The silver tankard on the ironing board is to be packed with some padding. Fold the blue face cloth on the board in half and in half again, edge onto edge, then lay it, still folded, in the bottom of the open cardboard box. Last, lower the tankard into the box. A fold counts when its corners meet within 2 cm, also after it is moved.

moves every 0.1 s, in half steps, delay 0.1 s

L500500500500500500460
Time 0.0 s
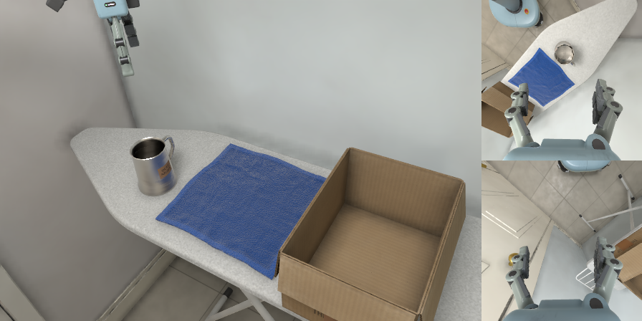C541 R511619259499600501478499597104e439588242 L437590434500600500477500597104e359549429

L501504494500496500460
L503512484500488500460
L507522475498478500460
L509530465498470498460
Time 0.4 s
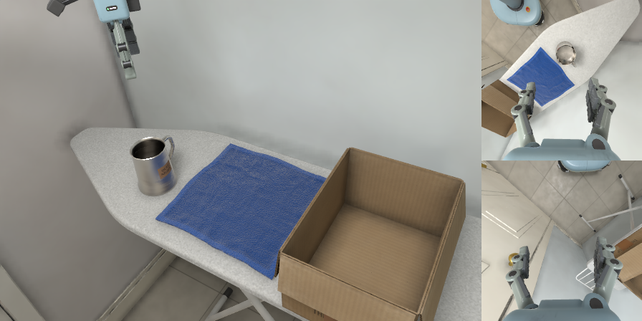C541 R511619259499600501478499597104e439588242 L438592432500600500472500596080e360551428

L512534462498466498471
L511536459498466500500
L511538459496466499500
L513538460498464498500
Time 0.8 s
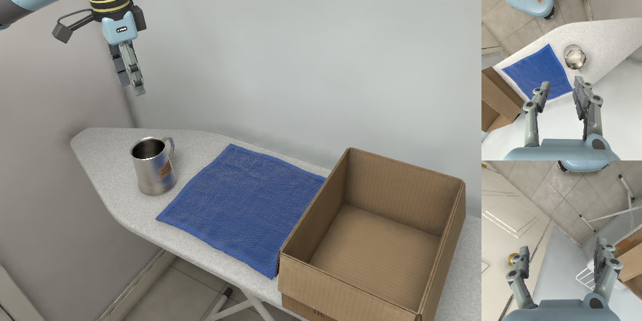C541 R511619259499600501478499597104e439588242 L440599423501600499449502586044e362561423

L513536460498464498500
L513536458498464498500
L511536459498466500500
L510534461496468499500
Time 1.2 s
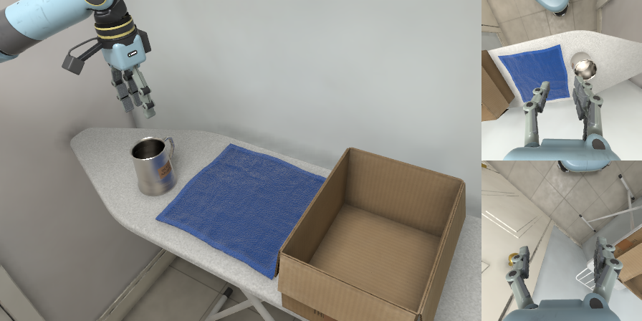C541 R511619259499600501478499597104e439588242 L443607415503600498428504570044e365572415

L509528467498472498500
L507522475498478498500
L503514484498486500500
L502506492
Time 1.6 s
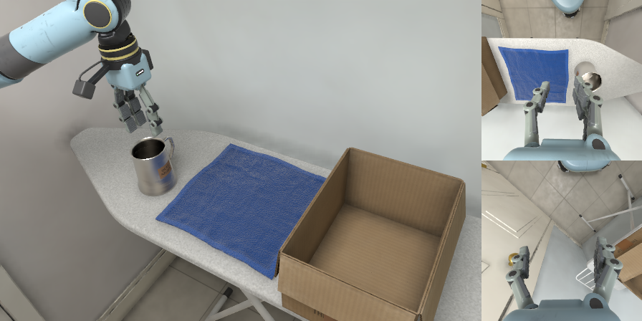C541 R511619259499600501478499597104e439588242 L445613409505600497417505555044e366580408

hold
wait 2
R500502500 L500502502
R500512500e500512500 L500512502e500512500
R498524500e500526500 L500524500e500526500
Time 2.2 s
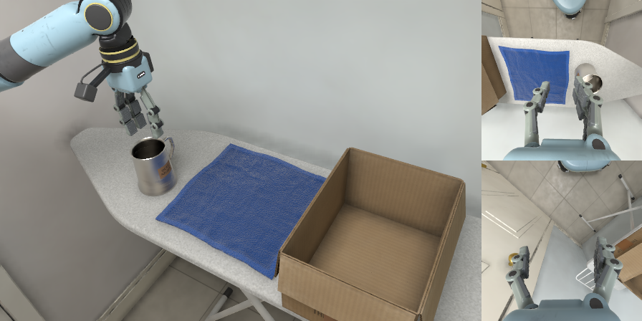C541 R511619259499600501478499597104e439588242 L445614408504600497416505554044e367581407

R498536500e500538500 L500536500e500538500
R500546500e498542500 L500546500e498544498
R500554500e498544500 L500552500e497546495
R500548500e498542500 L500548500e498544498
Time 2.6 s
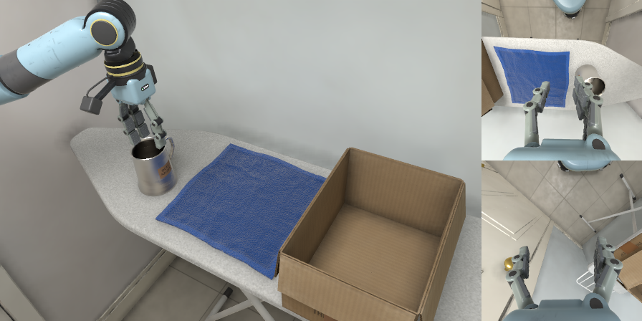C541 R511627259499600501478499597104e438595242 L445621408504600497416505554044e366588407

R500540500e500542500 L500542500e498542500
R500538500e500542500 L498540500e500542500
R500542500e500542500 L498540498e500542500
R500540500e500542500 L500538500e500540500
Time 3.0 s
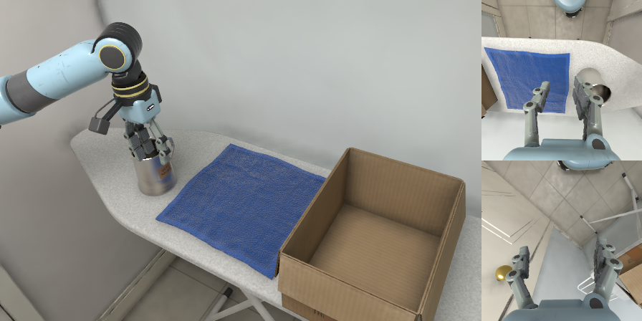C541 R511636259499600501478499597104e438604242 L445631408504600497416505554044e366597406

R500540500e500542500 L500540500e500540500
R500542500e500542500 L500542500e500542500
R500542500e500544500 L500542500e500542500
R500540500e500544500 L500540500e500542502
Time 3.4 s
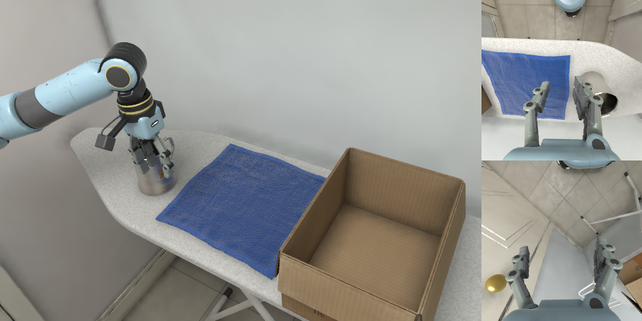C541 R511645259499600501478499597104e438613242 L445640408504600497416505554044e366606406

R500542500e500544500 L500540500e500542502
R500542500e500544500 L500542500e500542502
R500544500e500544500 L500542500e500542500
R500542500e500544500 L500542500e500542502
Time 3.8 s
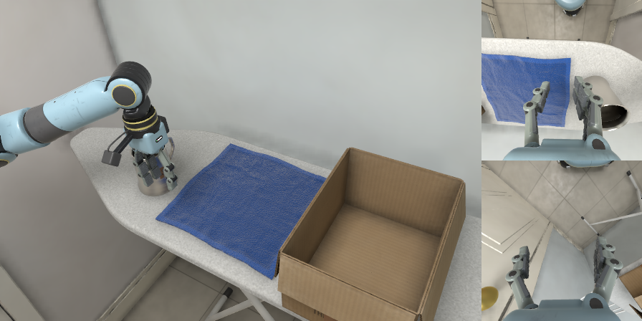C541 R511654259499600501478499597104e438622242 L445649408504600497416505554044e366615407

R500536500e502544500 L500536500e501540504
R500524500e504538501 L500524500e501532506
R500512500e502520500 L500512500
hold
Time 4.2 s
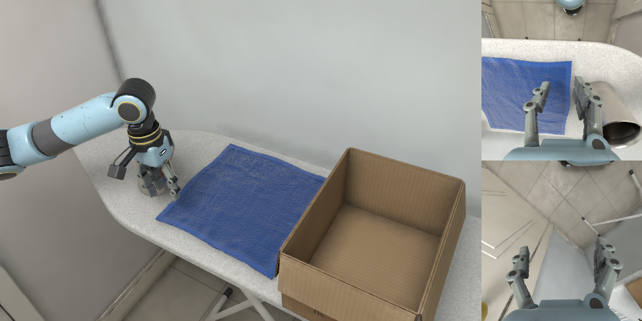C541 R512662259499600501478499597104e439631242 L445656408504600497416505554044e366623408

hold
L498500500
hold
hold
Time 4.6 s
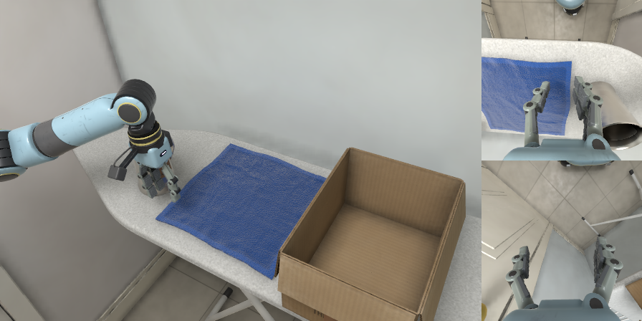C541 R512662259499600501478499597104e439632242 L445657408504600497416505554044e366623408

L498514500
L498532500
L498542500
L498538500502500500500
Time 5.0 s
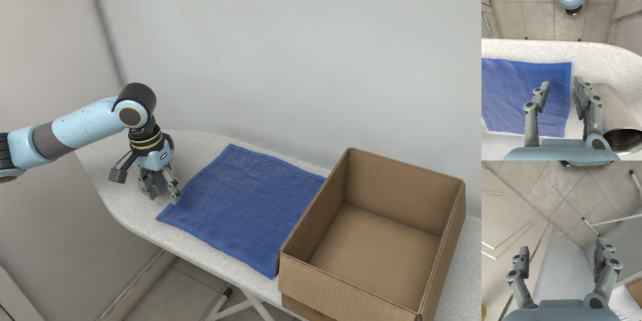C541 R512662259499600501478499597104e439632242 L445660408504600497416505554044e366624407

L498532500
L498528500
L500518500
hold
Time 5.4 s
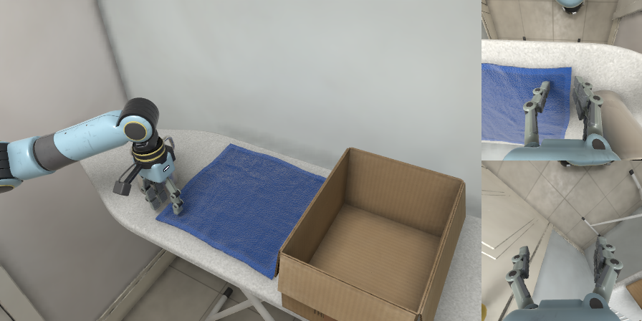C541 R512662259499600501478499597104e439632242 L444667408504600498416505554044e365627403

L500500500
hold
hold
L500502500
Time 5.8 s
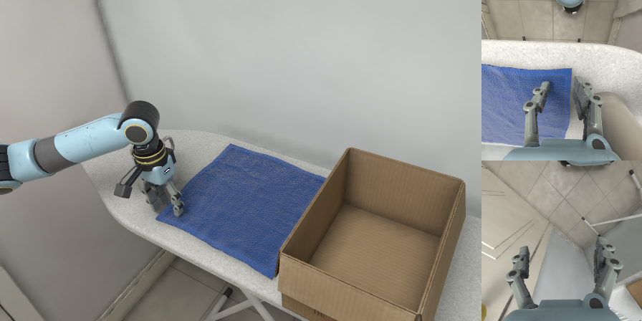C541 R512662259499600501478499597104e439632242 L444668408504600498416505554044e364628403

L500506500
L500510500
L500510500
L500508500
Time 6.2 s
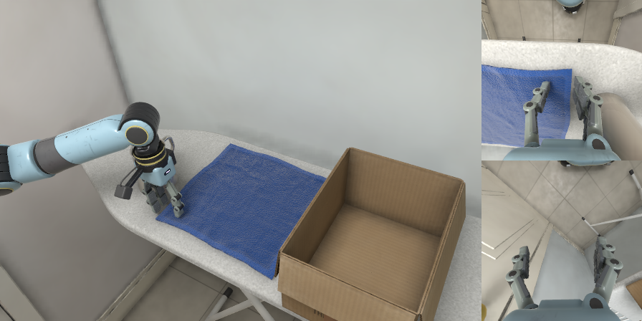C541 R512662259499600501478499597104e439632242 L444669408504600498416505554044e364628402

L500508500
L500510500
L500510500
L500500500
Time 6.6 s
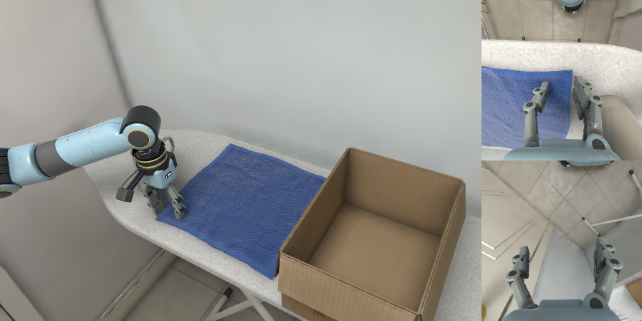C541 R512662259499600501478499597104e439632242 L445671408504600498416505554044e364629401

hold
hold
hold
hold
hold
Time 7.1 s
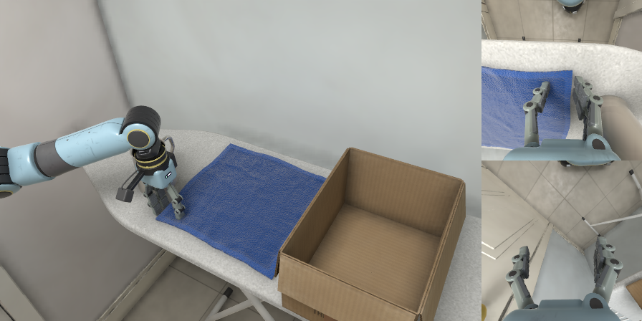C541 R512662259499600501478499597104e439632242 L445671408504600498416505554044e364629401

L500500500500500500490
L502500498
L505502495500500500480
L508502493
L508502493500500500490
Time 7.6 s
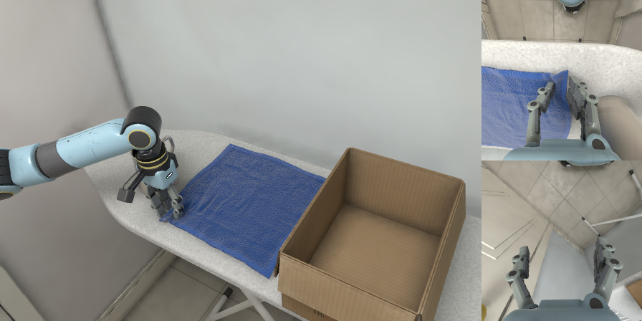C541 R512662259499600501478499597104e439632242 L445671408505600497416505554024e365629401

L509502494500500500490
L509502494500500500491
L510502492500500500493
L510504492500500500494
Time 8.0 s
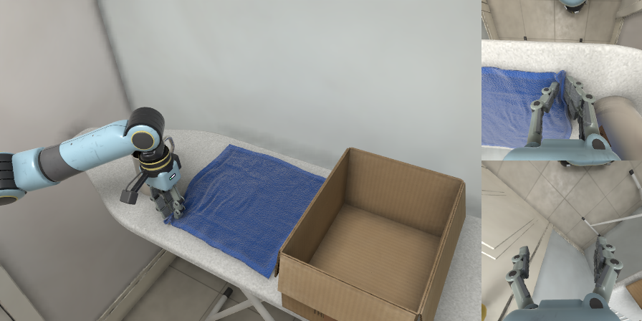C541 R512662259499600501478499597104e439632242 L447671406505600497416505554009e367631399

L509504494
hold
hold
L500502500
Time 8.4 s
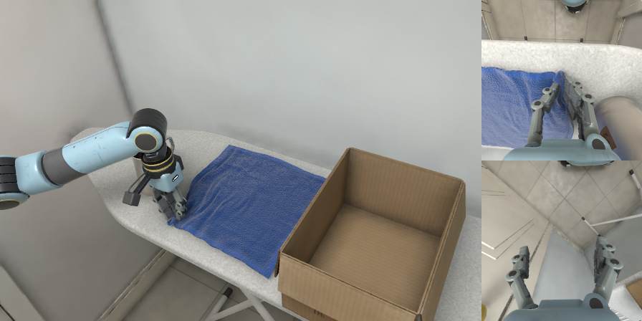C541 R511662259499600501478499597104e439632242 L449671406505600497416505554007e369632397

hold
L505488497500502498500
L509464494499502494500
L519440486501500488500
L529424478501500484500
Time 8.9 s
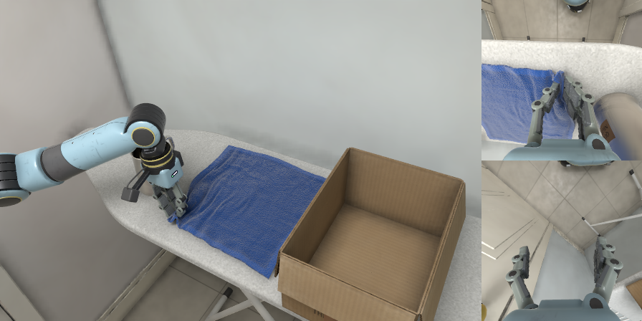C541 R512663259499600501478499597104e439632242 L450666405508600497417508555007e369631398

L541424468501502484500
L555434462501502484500
L565450454502502482500
L572464450504502480500
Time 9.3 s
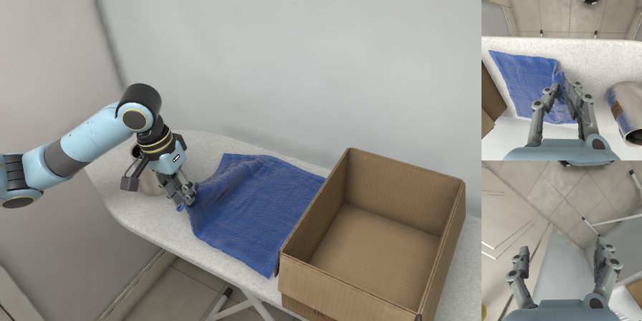C541 R512662259499600501478499597104e439632242 L460651398520598499419517555006e376631397

L575480446506500483500
L577492445507498487500
L575508446509498498500
L572522450511498508500
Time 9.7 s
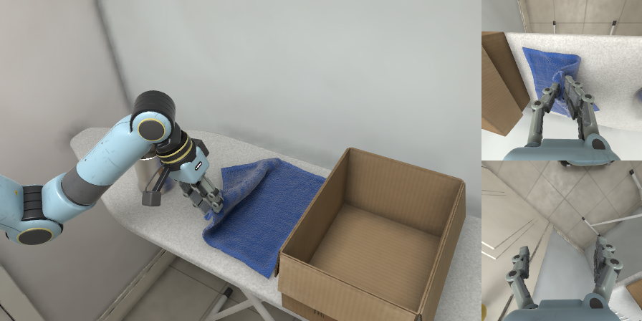C541 R512662259499600501478499597104e439632242 L476648386530595502421523556006e391637379

L565538452509498516500
L558552457506498520500
L546558467505498517500
L529558478503498513500
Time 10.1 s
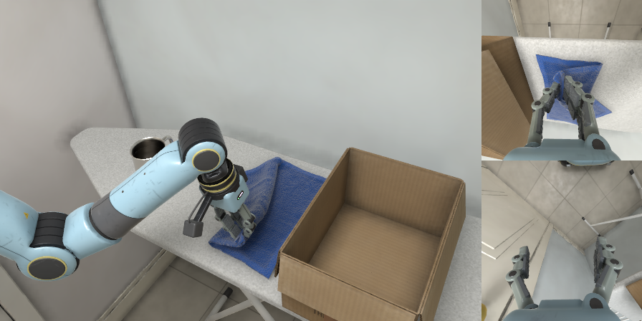C541 R512662259500600501478499597104e439632242 L489656377518598508418511556006e407635358

L517552487502498509500
L509548494501498506500
L507534497
L502516498502500502500
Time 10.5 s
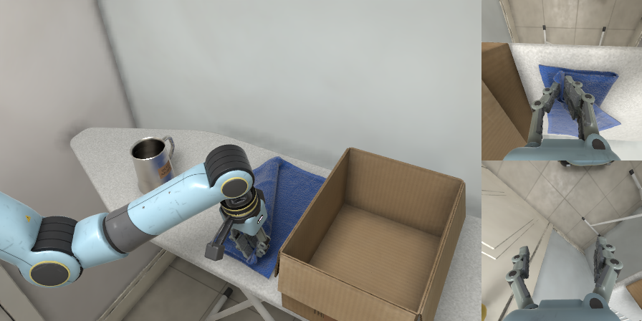C541 R512662259499600501478499597104e439632242 L493667374511599509416505555006e412633353

hold
hold
L498500502
L490500500
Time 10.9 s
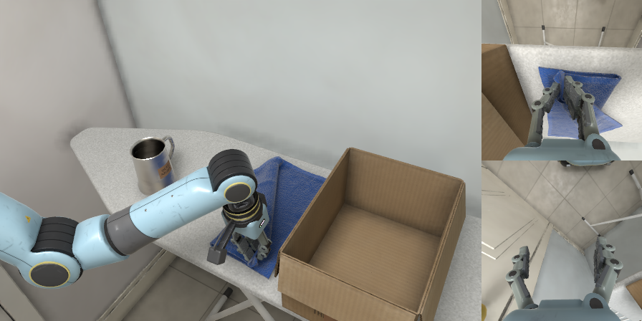C541 R512662259499600501478499597104e439632242 L493668374511599509417504555006e412633353

L484500499500500500510
L488500498
hold
hold
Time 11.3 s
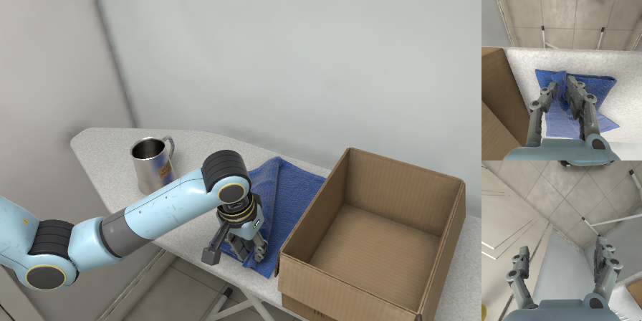C541 R512662259499600501478499597104e439632242 L491668374511599509417504555017e410634352

L502498498498500500500
L514498491486500497500
L528494483475502495500
L530480484473502494500
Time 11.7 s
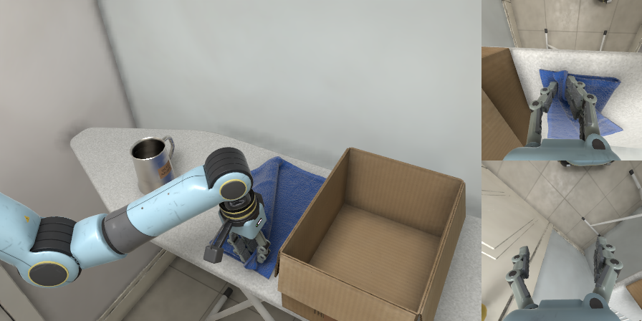C541 R512662259499600501478499597104e439632242 L493668372512599503417509555017e411633354

L521464488479502494527
L505452507489500496500
L492448529
L481456561500496502500
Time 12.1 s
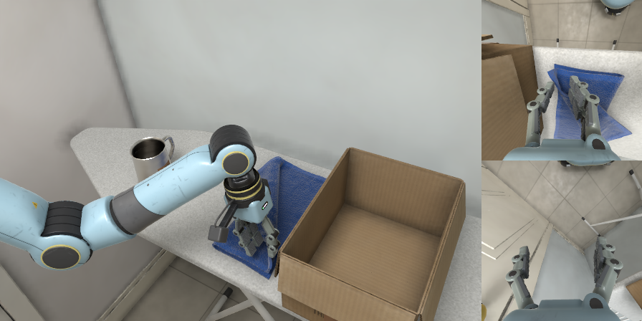C541 R512663259499600501478499597104e439632242 L496660372516598491417518553035e414631360

L474468584502494502500
L472478596502494502500
L471488598504494503500
L469494600503494505500
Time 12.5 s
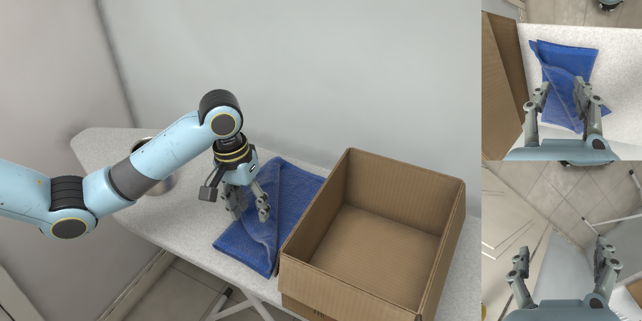C541 R512662259499600501478499597104e439632242 L491653390515599492415517550044e412628374

L469498600503494507500
L469502600503494507500
L471508600505494507500
L471512598505494507500
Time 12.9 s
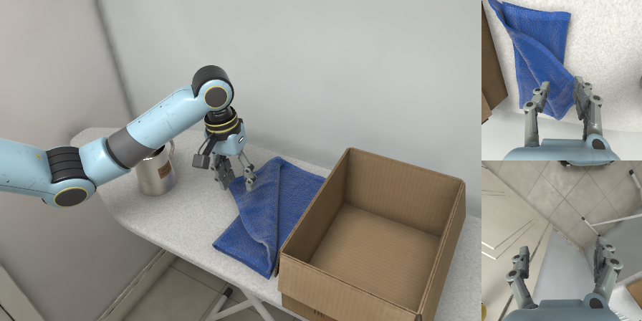C541 R512662259499600501478499597104e439632242 L484653411511599494412512547044e408624389

L473512590503494507500
L477512573503494505500
L483510552504496503500
L492504527
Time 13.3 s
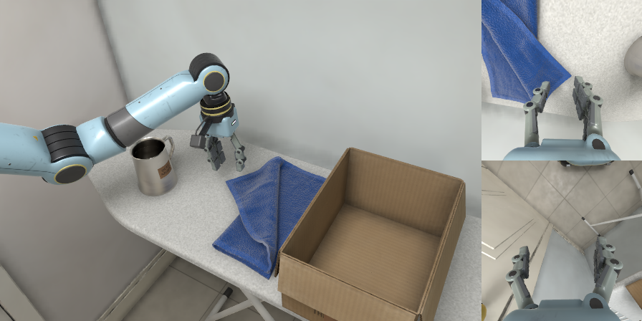C541 R512662259499600501478499597104e439632242 L479656429506600497410507543044e405619399

L498500510
hold
hold
L501518496500498500500
L503538496502498502500
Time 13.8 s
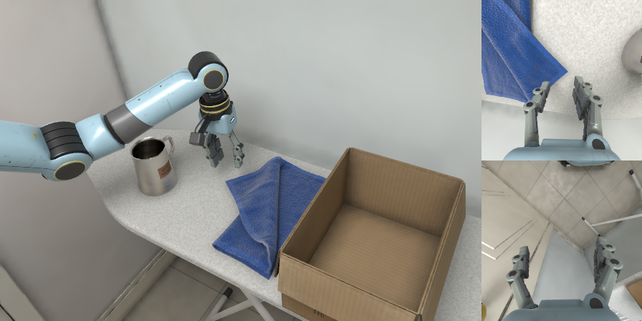C541 R512662259499600501478499597104e439632242 L478656431506600497410507543044e404618400

L503546496502498502500
L502540498
L500534498500498500500
L500530498
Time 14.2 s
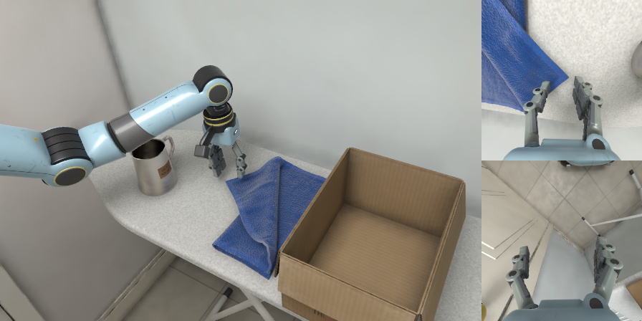C541 R512663259499600501478499597104e439632242 L479665430505600498409505542044e405619398

L500526498
L500522500
L500512500
L500504500
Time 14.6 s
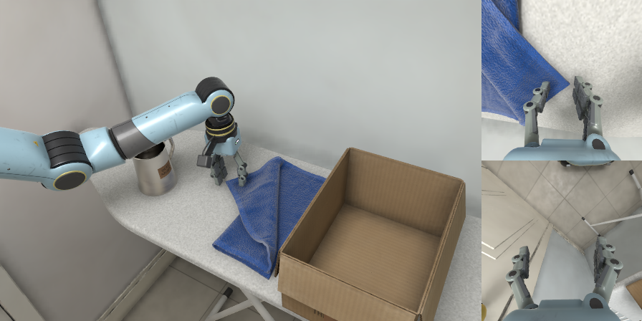C541 R512663259499600501478499597104e439632242 L479671430505600498409505541044e405620397

hold
hold
L502502500500500500490
L507502497
L511500496500500500480
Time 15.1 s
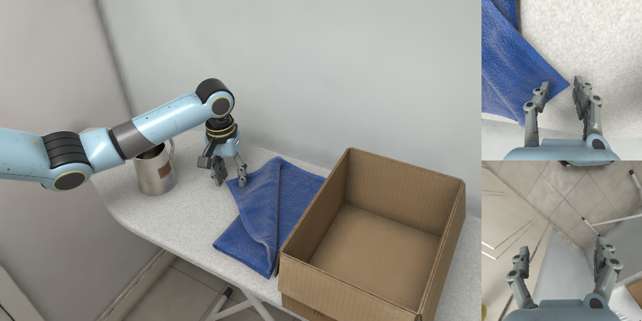C541 R512662259499600501478499597104e439632242 L479671430505600498409506541041e405620397

L509500496
L509502496500500502490
L511502494
L511502494500500500491
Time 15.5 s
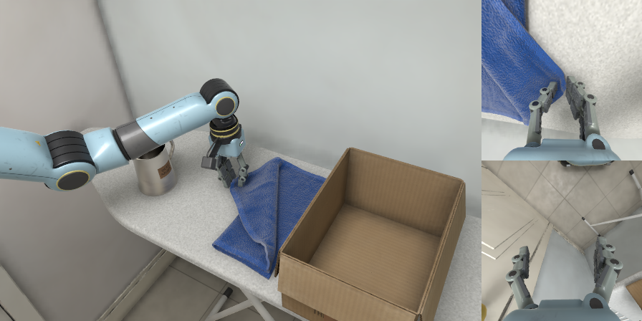C541 R511662259499600501478499597104e439632242 L482671429505600497409505541015e407620396

L509502494502500500493
L507502495502500500495
hold
hold
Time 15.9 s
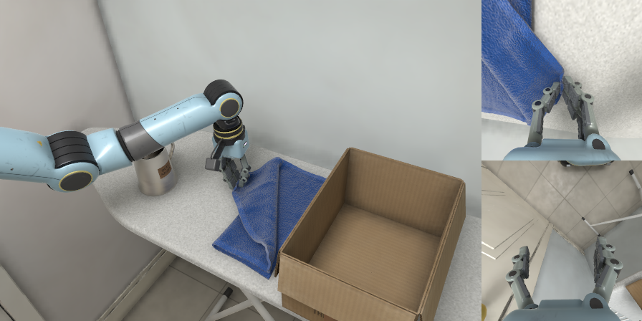C541 R512662259499600501478499597104e439632242 L483671428504600498409505541004e409619394

hold
L506482499500500498500
L513458499501498496500
L523436499503496495500
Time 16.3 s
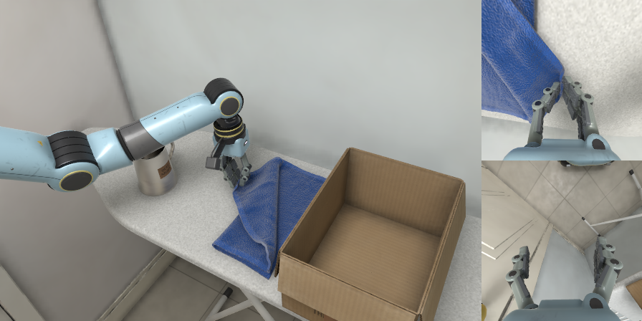C541 R512663259499600501478499597104e439632242 L484668428506600499409506541004e409619394

L533426499503494496500
L547428498503492496500
L560438496503492496500
L569452494505490495500
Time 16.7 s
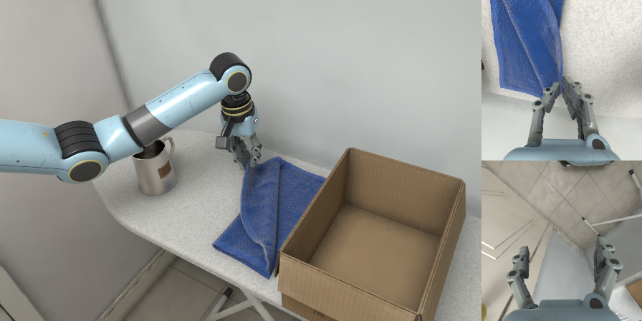C541 R512662259499600501478499597104e439632242 L492654428509600501407508537004e415614394

L577462494506488493500
L583476495506486491500
L587490496506486489500
L585510493510486484500
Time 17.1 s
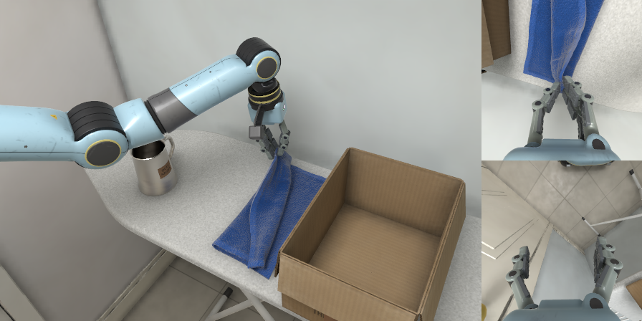C541 R512662259500600501478499597104e439632242 L509647427513599505405511529004e429602390

L583526495511488478500
L573542495512488472500
L560550496510490470500
L542556496510492471500
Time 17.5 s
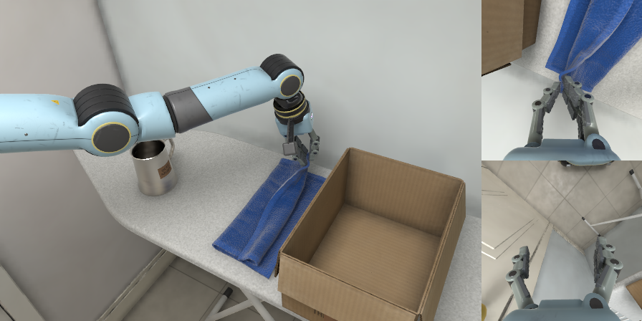C541 R512663259499600501478499597104e439632242 L525653425527595514405523522004e437592385

L529552500509496475490
L518546500506498479500
L512538501505498485500
L506524499504498491500
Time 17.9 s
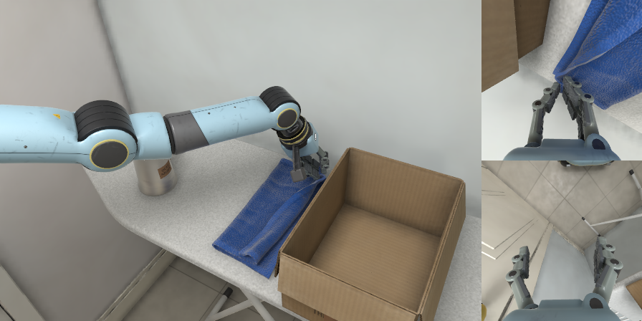C541 R512662259499600501478499597104e439632242 L531663425541589520410537521003e436597382

hold
hold
hold
hold
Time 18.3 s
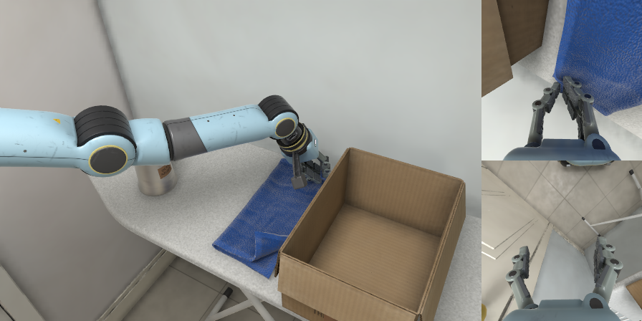C541 R512662259499600501478499597104e439632242 L532665425543588522410539521003e435599382

hold
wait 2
L500500500498500500513
hold
hold
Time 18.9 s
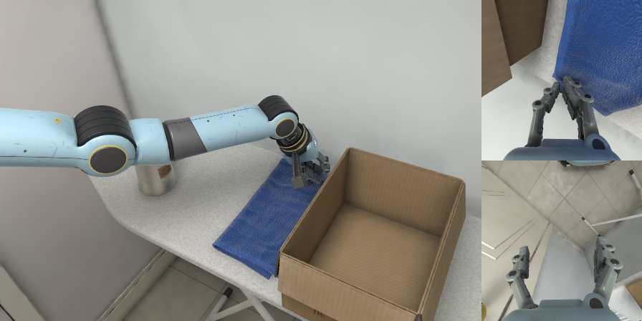C541 R512662259499600501478499597104e439632242 L531666425543588521410539521006e435599382

hold
L506498501501502494500
L522496505504506482500
L529490508505510477500
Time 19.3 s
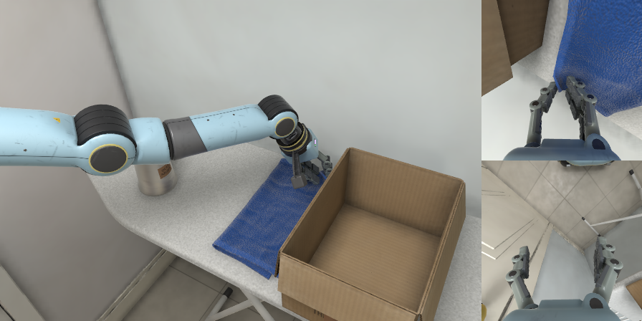C541 R512662259499600501478499597104e439632242 L532665425545587521411541521017e435600382

L527476508502510482500
L518462504500510492539
L502454498499510504500
L488462489501514513500
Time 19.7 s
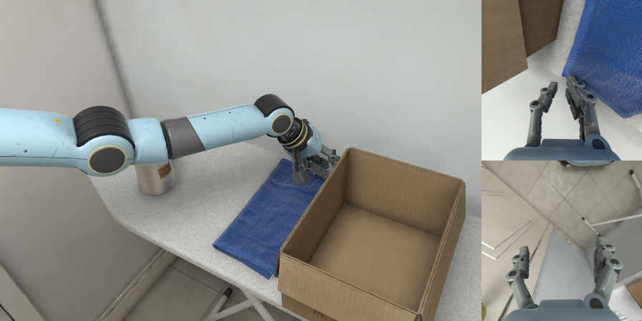C541 R512662259499600501478499597104e439632242 L537661426556581519418550528017e434600383

L475478481509520516500
L467492473513526517500
L463498470515530517500
L465498470515530517500
